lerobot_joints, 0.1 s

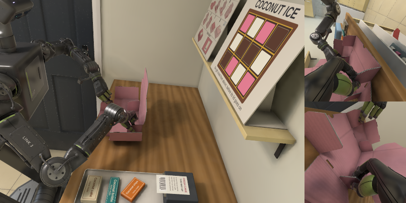R joints 42 27 -45 103 54 -65 -49, 519 -38 47, 51 0 -86, 1 100 1, 0, tips 14 39 124, 23 52 124, 6 51 124, -10 43 56, -22 42 51. L joints 44 77 -64 133 67 -32 -48, 393 193 65, 62 -2 -79, 3 100 0, 0, tips 14 -39 124, 20 -52 125, 7 -51 124, -10 -40 62, -21 -40 56. Torso joints 409. Base. Camera 445 -849 706, 16 84 -51, 99 -13 10
{"right_j1.pos": 42.1, "right_j2.pos": 26.9, "right_j3.pos": -45.4, "right_j4.pos": 103.0, "right_j5.pos": 53.8, "right_j6.pos": -64.6, "right_j7.pos": -48.7, "right_grip.pos": 0, "right_thumb_x.pos": 13.6, "right_thumb_y.pos": 39.5, "right_thumb_z.pos": 123.9, "right_index_x.pos": 22.7, "right_index_y.pos": 51.7, "right_index_z.pos": 124.3, "right_middle_x.pos": 5.6, "right_middle_y.pos": 51.3, "right_middle_z.pos": 124.3, "right_ring_x.pos": -10.0, "right_ring_y.pos": 43.2, "right_ring_z.pos": 56.1, "right_little_x.pos": -22.0, "right_little_y.pos": 41.5, "right_little_z.pos": 50.7, "left_j1.pos": 44.4, "left_j2.pos": 77.5, "left_j3.pos": -64.0, "left_j4.pos": 133.4, "left_j5.pos": 66.9, "left_j6.pos": -32.0, "left_j7.pos": -48.1, "left_grip.pos": 0, "left_thumb_x.pos": 14.0, "left_thumb_y.pos": -39.2, "left_thumb_z.pos": 123.7, "left_index_x.pos": 19.8, "left_index_y.pos": -51.5, "left_index_z.pos": 125.2, "left_middle_x.pos": 6.5, "left_middle_y.pos": -51.0, "left_middle_z.pos": 124.2, "left_ring_x.pos": -9.7, "left_ring_y.pos": -40.1, "left_ring_z.pos": 61.8, "left_little_x.pos": -21.0, "left_little_y.pos": -39.7, "left_little_z.pos": 55.8, "t1.pos": 409.1, "forward.pos": 0.0, "left.pos": 0.0, "turn_left.pos": 0.0}

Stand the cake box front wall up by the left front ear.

{"right_j1.pos": 42.0, "right_j2.pos": 26.7, "right_j3.pos": -45.6, "right_j4.pos": 101.7, "right_j5.pos": 54.2, "right_j6.pos": -64.7, "right_j7.pos": -49.0, "right_grip.pos": 0, "right_thumb_x.pos": 25.4, "right_thumb_y.pos": 70.4, "right_thumb_z.pos": 108.9, "right_index_x.pos": 20.5, "right_index_y.pos": 42.6, "right_index_z.pos": 120.2, "right_middle_x.pos": 4.8, "right_middle_y.pos": 35.2, "right_middle_z.pos": 115.3, "right_ring_x.pos": -10.1, "right_ring_y.pos": 43.5, "right_ring_z.pos": 56.0, "right_little_x.pos": -21.4, "right_little_y.pos": 41.7, "right_little_z.pos": 51.4, "left_j1.pos": 51.4, "left_j2.pos": 70.7, "left_j3.pos": -63.1, "left_j4.pos": 124.6, "left_j5.pos": 84.5, "left_j6.pos": -45.6, "left_j7.pos": -53.9, "left_grip.pos": 0, "left_thumb_x.pos": 19.0, "left_thumb_y.pos": -67.9, "left_thumb_z.pos": 109.6, "left_index_x.pos": 19.5, "left_index_y.pos": -34.5, "left_index_z.pos": 117.7, "left_middle_x.pos": 4.5, "left_middle_y.pos": -38.0, "left_middle_z.pos": 117.4, "left_ring_x.pos": -9.7, "left_ring_y.pos": -40.2, "left_ring_z.pos": 58.8, "left_little_x.pos": -21.0, "left_little_y.pos": -40.7, "left_little_z.pos": 53.8, "t1.pos": 408.9, "forward.pos": 0.1, "left.pos": 0.0, "turn_left.pos": 0.0}
